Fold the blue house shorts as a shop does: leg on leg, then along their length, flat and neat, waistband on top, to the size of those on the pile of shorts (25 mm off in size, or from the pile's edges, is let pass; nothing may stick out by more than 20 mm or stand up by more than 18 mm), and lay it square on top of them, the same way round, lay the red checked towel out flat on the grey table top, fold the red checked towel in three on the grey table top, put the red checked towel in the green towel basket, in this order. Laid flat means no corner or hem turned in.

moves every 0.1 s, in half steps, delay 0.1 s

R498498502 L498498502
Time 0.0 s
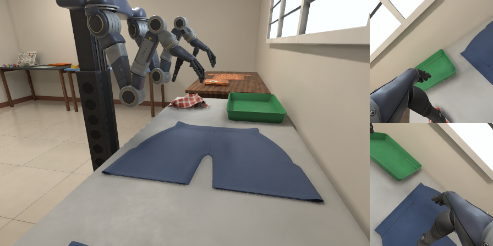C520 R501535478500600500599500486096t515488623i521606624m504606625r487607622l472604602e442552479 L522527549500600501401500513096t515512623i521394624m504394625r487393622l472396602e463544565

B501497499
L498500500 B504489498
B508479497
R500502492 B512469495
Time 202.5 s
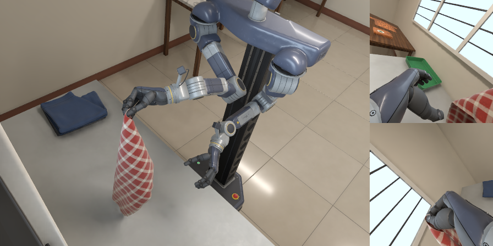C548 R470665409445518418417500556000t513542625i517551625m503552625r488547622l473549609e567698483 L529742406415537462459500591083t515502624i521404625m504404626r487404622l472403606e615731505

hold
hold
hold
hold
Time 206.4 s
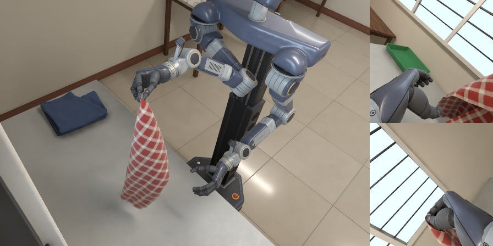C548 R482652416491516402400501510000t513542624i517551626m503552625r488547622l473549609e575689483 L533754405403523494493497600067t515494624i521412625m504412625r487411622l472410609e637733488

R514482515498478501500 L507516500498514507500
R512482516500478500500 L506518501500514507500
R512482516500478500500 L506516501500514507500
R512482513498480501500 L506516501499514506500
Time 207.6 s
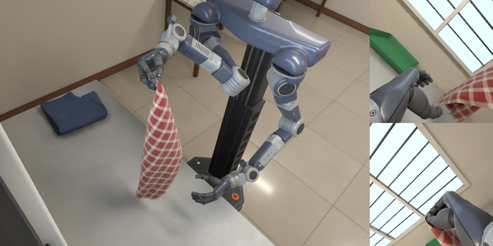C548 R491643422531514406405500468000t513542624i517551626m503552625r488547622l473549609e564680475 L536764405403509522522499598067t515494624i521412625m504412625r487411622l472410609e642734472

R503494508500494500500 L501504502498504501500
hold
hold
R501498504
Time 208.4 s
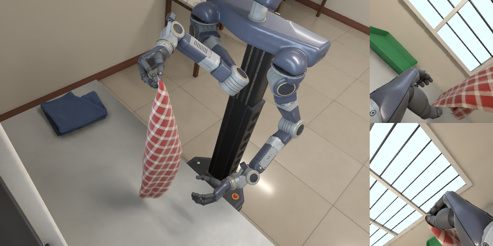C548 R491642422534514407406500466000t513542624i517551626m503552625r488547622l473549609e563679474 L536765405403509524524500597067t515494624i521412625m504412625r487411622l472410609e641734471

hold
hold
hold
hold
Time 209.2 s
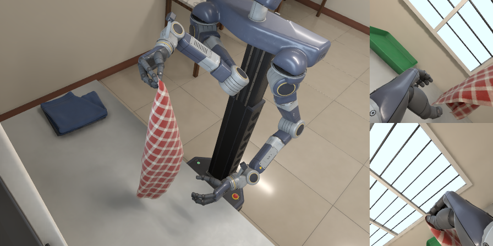C548 R491642422534514407406500466000t513542624i517551626m503552625r488547622l473549609e563679474 L536765405403509524524500597067t515494624i521412625m504412625r487411622l472410609e641734471

hold
hold
hold
hold
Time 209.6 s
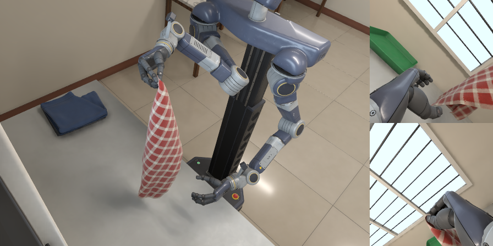C548 R491642422534514407406500466000t513542624i517551626m503552625r488547622l473549609e563679474 L536765405403509524524500597067t515494624i521412625m504412625r487411622l472410609e641734471

hold
hold
hold
hold
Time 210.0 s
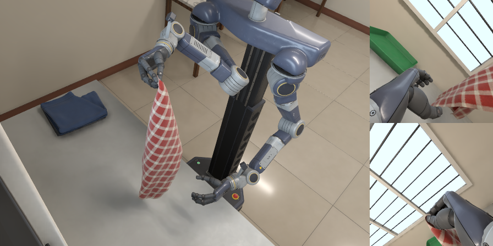C548 R491642422534514407406500466000t513542624i517551626m503552625r488547622l473549609e563679474 L536765405403509524524500597067t515494624i521412625m504412625r487411622l472410609e641734471

hold
hold
hold
hold
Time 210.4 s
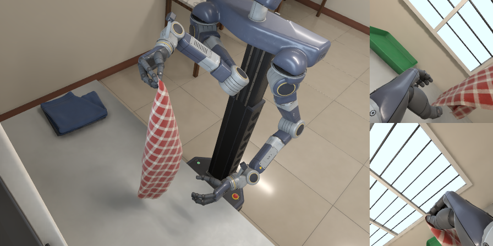C548 R491642422534514407406500466000t513542624i517551626m503552625r488547622l473549609e563679474 L536765405403509524524500597067t515494624i521412625m504412625r487411622l472410609e641734471

hold
hold
hold
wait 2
Le506498491
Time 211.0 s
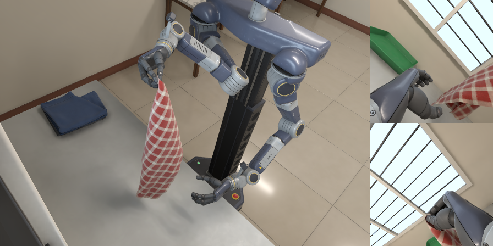C548 R491642422534514407406500466000t513542624i517551626m503552625r488547622l473549609e563679474 L536765405403509524524500597067t515494624i521412625m504412625r487411622l472410609e641734471

Le511494484
Le511494482
L500502507500498500500t500499500i500501500r500506500l500505500
L497506520500494500500t500492500i500504500m500502500
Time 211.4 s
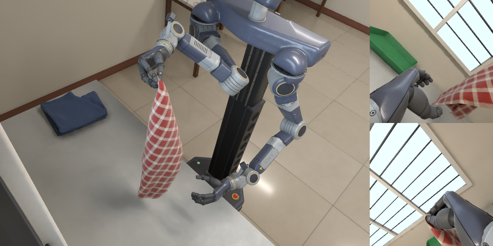C548 R491642422534514407406500466000t513542624i517551626m503552625r488547622l473549609e563679474 L536765405403509524524500597067t515494624i521412625m504412625r487411622l472410609e643733468

L493506530500490500500t500497500m500503500r500502500l500503500
L489508538500486500500t500494500i500504500m500502500r500501500
L487510542500486500500t501487499i500508500m500505500
L485510544500484500500t500498500i500502500m500501500
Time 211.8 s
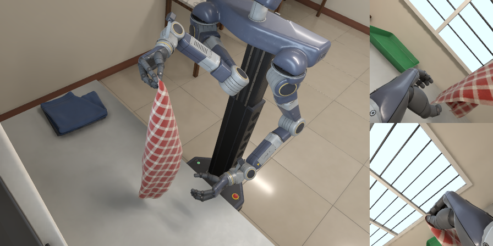C548 R491642422534514407406500466000t513542624i517551626m503552625r488547622l473549609e563679474 L534767411402509515515500599058t515489624i521416625m504414625r487415622l472414609e640734478

L482510543500484500500t500503500m500502500l500501500
L477510542498484501500i500497500
L471508541500482500500
L468506541500482500500
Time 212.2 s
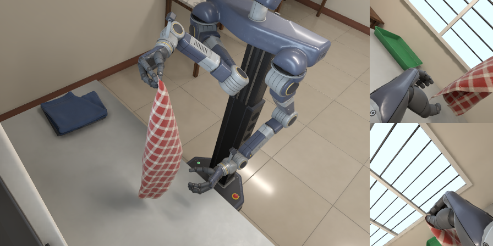C548 R491642422534514407406500466000t513542624i517551626m503552625r488547622l473549609e563679475 L530769420400508502502500600056t515488624i521418625m504417625r487416622l472415609e633734490

L467506539500484500500
L467504537500484500500
L469502535500484500500
L469504533499486498500
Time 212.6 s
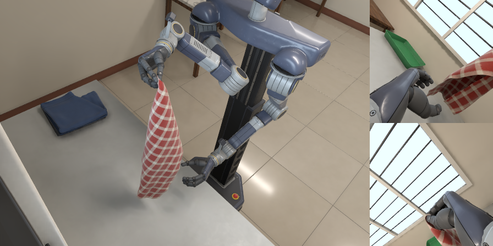C548 R491642422534514407406500466000t513542624i517551626m503552625r488547622l473549609e563679475 L522770427401508489488500599057t515489624i521417625m504417625r487416622l472415609e624733500

L473502527499488498500
L475500523500490500500
L482498516500494500500
L493498508500498500500
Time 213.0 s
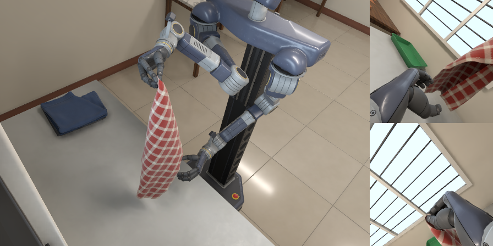C548 R491642423534514407406500466000t513542624i517551626m503552625r488547622l473549609e563679475 L516771432403509480480500598057t515489624i521417625m504417625r487416622l472415609e617732504

hold
hold
hold
hold
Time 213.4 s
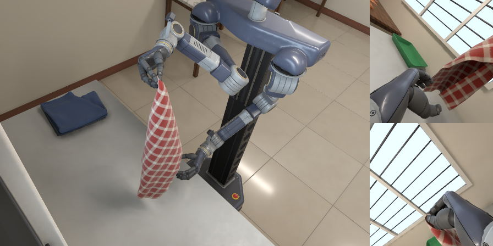C548 R491642423534514407406500466000t513542624i517551626m503552625r488547622l473549609e563679474 L516770432403509479479500598057t515489624i521417625m504417625r487416622l472415609e617732504

hold
hold
hold
L501500502
L499500498t500497500i500502500r500502500l500501500
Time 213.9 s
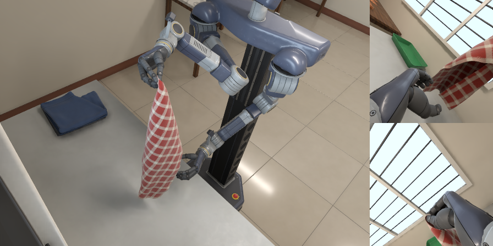C548 R491642423534514407406500466000t513542624i517551626m503552625r488547622l473549609e563679474 L516771432403509479479500598057t515489624i521417625m504417625r487416622l472415609e617732504

L494500495500504503500t500492500i500504500m500502500
L488500491500506503500t500497500i500501500m500501500
L487502490500508500500t500501500m500501500
L485502486498508501500
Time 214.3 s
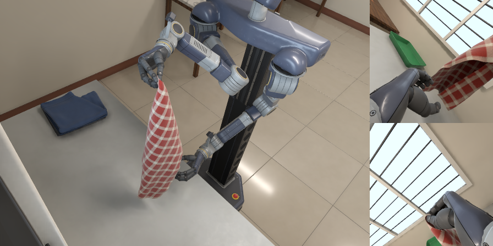C548 R491642423534514407406500466000t513542624i517551626m503552625r488547622l473549609e563679475 L513771430402508483483500599051t515485624i521419625m504418625r487418622l472416609e617734500

L482500486500508503500
L479500488500510503500
L479500488500512503500
L476500488500510503500
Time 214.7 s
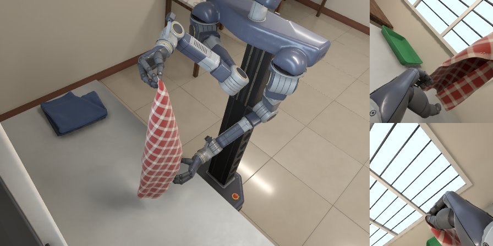C548 R491642423534514407406500466000t513542624i517551626m503552625r488547622l473549609e563679475 L509771427401506491491500600054t515487624i521419625m504418625r487418622l472416609e617737492

L474500489501508502500
L472500493500508500500
L469500495498508501500
L467500499498508501500
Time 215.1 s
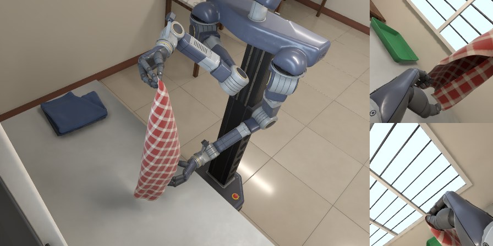C548 R491642422534514407406500466000t513543624i517551626m503552625r488547622l473549609e563679475 L502771425400504497497500600054t515487624i521419625m504418625r487418622l472416609e614740484

L466500501500508500500
L468500504501506502500
L471500504501506502500
L472498506500506500500
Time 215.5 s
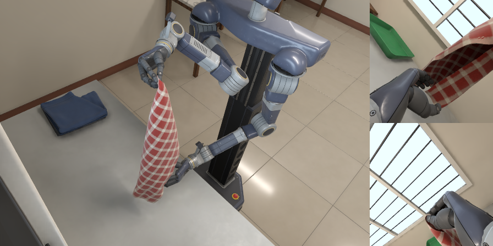C548 R491642422534514407406500466000t513542624i517551626m503552625r488547622l473549609e563679475 L495772426400503503503500600054t515487624i521419625m504418625r487418622l472416609e612742474

L475498506
L484500505500502500500
L494500505500502500500
hold
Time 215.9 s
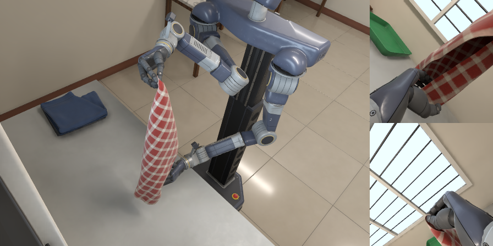C548 R491642422534514407406500466000t513542624i517551626m503552625r488547622l473549609e563679475 L491772426400503505505500600054t515487624i521419625m504418625r487418622l472416609e611742464

hold
hold
hold
hold
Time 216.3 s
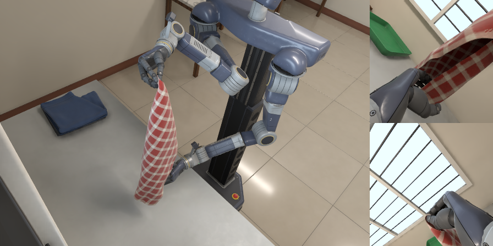C548 R491642423534514407406500466000t513542624i517551626m503552625r488547622l473549609e563679475 L491772427400503505505500600054t515487624i521419625m504418625r487418622l472416609e611742464

hold
L501498502
hold
hold
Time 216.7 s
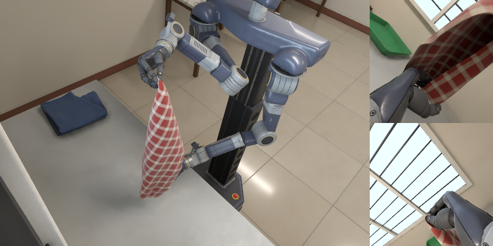C548 R491642422534514407406500466000t513542624i517551626m503552625r488547622l473549609e563679475 L491772426400503505505500600054t515487624i521419625m504418625r487418622l472416609e611742464

hold
hold
hold
hold
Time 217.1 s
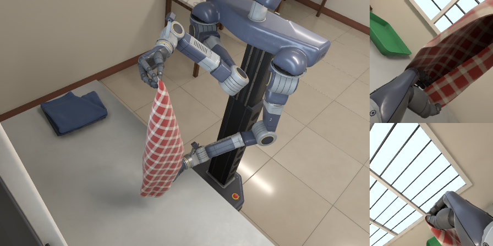C548 R491642422534514407406500466000t513542624i517551626m503552625r488547622l473549609e563679475 L491772426400503505505500600054t515487624i521419625m504418625r487418622l472416609e611742464

hold
hold
hold
hold
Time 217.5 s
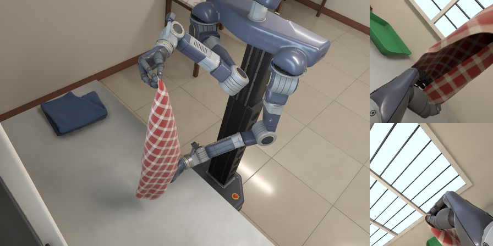C548 R491642422534514407406500466000t513542624i517551626m503552625r488547622l473549609e563679475 L491772426400503505505500600054t515487624i521419625m504418625r487418622l472416609e611742464

hold
hold
hold
hold
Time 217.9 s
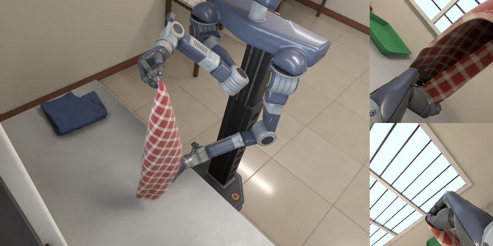C548 R491642422534514407406500466000t513542624i517551626m503552625r488547622l473549609e563679475 L491772426400503505505500600054t515487624i521419625m504418625r487418622l472416609e611742464

hold
hold
hold
hold
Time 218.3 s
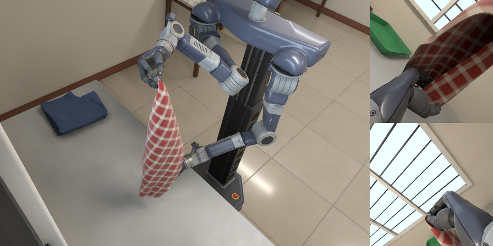C548 R491642422534514407406500466000t513542624i517551626m503552625r488547622l473549609e563679475 L491772426400503505505500600054t515487624i521419625m504418625r487418622l472416609e611742464

hold
hold
hold
hold
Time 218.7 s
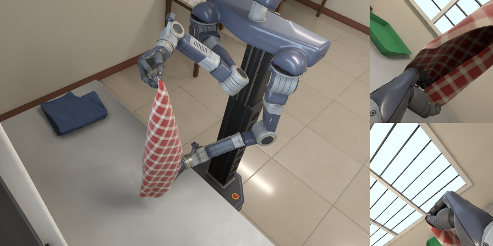C548 R491642422534514407406500466000t513542624i517551626m503552625r488547622l473549609e563679475 L491772426400503505505500600054t515487624i521419625m504418625r487418622l472416609e611742464

hold
hold
hold
Lt500496500i500504500m500504500r500504500l500505500
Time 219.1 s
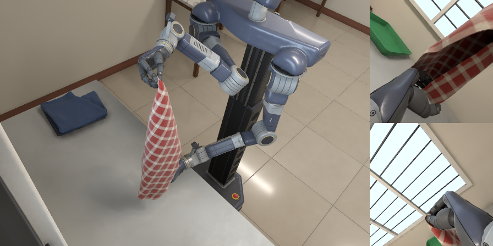C548 R491642422534514407406500466000t513542624i517551626m503552625r488547622l473549609e563679475 L491772426400503505505500600054t515487624i521419625m504418625r487418622l472416609e611742464

Lt500495500i500505500m500505500r500505500
Li500505500m500505500r500505500l500505500
Lt500496500i500505500m500505500r500505500l500505500
Lt500496500i500505500m500505500r500505500l500505500
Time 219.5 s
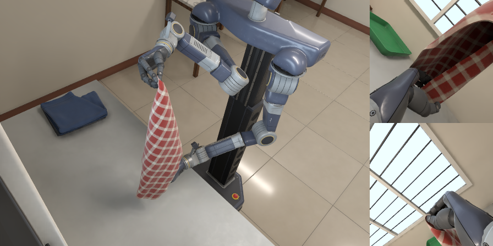C548 R491642422534514407406500466000t513542624i517551626m503552625r488547622l473549609e563679475 L491772426400503505505500600043t515482624i521424625m504424625r487424622l472422609e611742464

Lt500496500i500505500m500505500r500506500l500505500
Lt500496500i500505500m500505500r500506500l500505500
Lt500496500i500505500m500505500r500506500l501505500
Lt500496500i500505500m500505500r500506500l501505500
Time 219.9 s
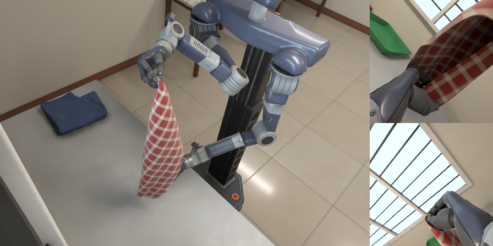C548 R491642422534514407406500466000t513542624i517551626m503552625r488547622l473549609e563679475 L491772426400503505505500600032t515478624i521431625m504430625r487431622l472429609e611742464

Lt500496500i500505500m500505500r500506500l500505500
Lt500495500i500505500m500505500r500506500l500505500
Lt499495500i500505500m500505500r500506500l500505500
Lt499495500i500505500m500505500r500506500l500505500
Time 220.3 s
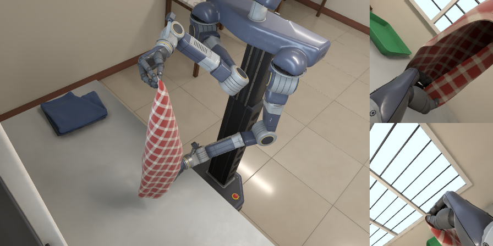C548 R491642422534514407406500466000t513542624i517551626m503552625r488547622l473549609e563679475 L491772426400503505505500600021t515473625i521437625m504436625r487438622l472435609e611742464

Lt500495500i500505500m500505500r500506500l500505500
Lt500495500i500505500m500505500r500506500l500505500
Lt500495500i500505500m500505500r500506500l500505500
Lt500495500i500505500m500505500r500506500l500505500
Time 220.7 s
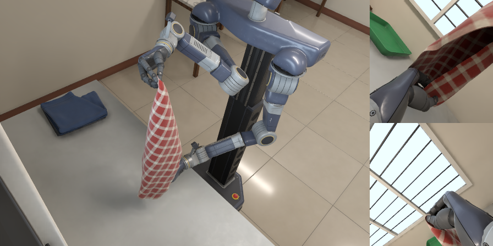C548 R491642422534514407406500466000t513542624i517551626m503552625r488547622l473549609e563679475 L491772426400503505505500600009t515467625i521443625m504442625r487446622l472441609e611742464

Lt500495500i500505500m500505500r500506499l500505500
Lt500495500i500506500m500505500r500506499l500505500
Lt500495500i500506500m500505500l500505500
Lt500494500i500506499m500505500l501505500
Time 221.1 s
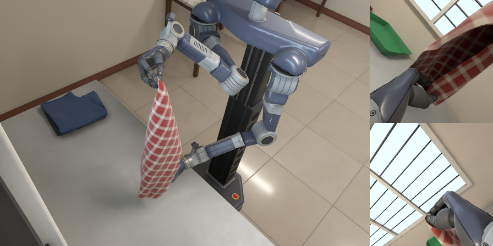C548 R491642422534514407406500466000t513542624i517551626m503552625r488547622l473549609e563679475 L491772426400503505505500600000t515463625i521448626m504448626r487453621l472447609e611742464

Lt500492499i500505498m500506499
Lt500492497m500503498
Lt501482494i499510497m500505497l500501500
Lt502475489i498514494m500506496
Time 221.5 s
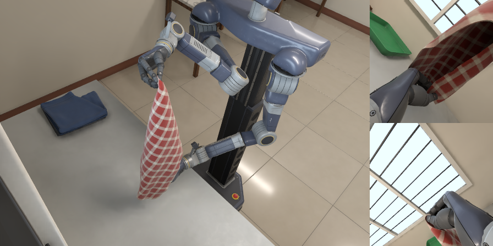C548 R491642422534514407406500466000t513542624i517551626m503552625r488547622l473549609e563679475 L491772426400503505505500600000t515462625i521449626m504450625r487453621l473451609e611742464

Lt502473489i498516494
hold
hold
hold
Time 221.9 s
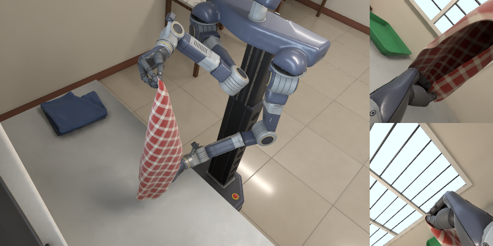C548 R491642422534514407406500466000t513542624i517551626m503552625r488547622l473549609e563679475 L491772426400503505505500600000t514461625i520449626m503451625r487453621l472451609e611742464

hold
hold
hold
hold
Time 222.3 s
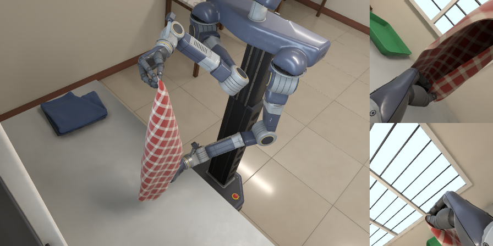C548 R491642422534514407406500466000t513542624i517551626m503552625r488547622l473549609e563679475 L491772426400503505505500600000t514461625i520449626m503451625r487453621l472451609e611742464

hold
hold
hold
hold
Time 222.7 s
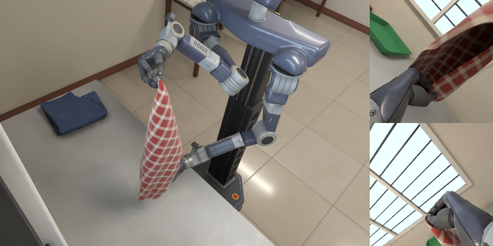C548 R491642422534514407406500466000t513542624i517551626m503552625r488547622l473549609e563679475 L491772426400503505505500600000t514461625i520449626m503451625r487453621l472451609e611742464

hold
R493500498500502500500 L509498508500500497500
R487500490500506500500 L514494515500498493500
R483500487500508500500 L515490516500496493500e500494574
